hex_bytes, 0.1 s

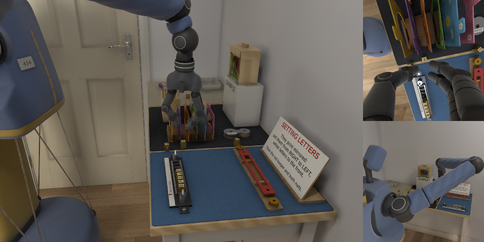R 6 374 825, -2 100 7, 99 3 -16, 22, tips 0 -23 176, 15 22 178, -15 21 178. Base. Camera 481, 0 41 91, 100 0 0

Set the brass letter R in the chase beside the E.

7F9801879800800800DBF800800800800800800800800800800800800
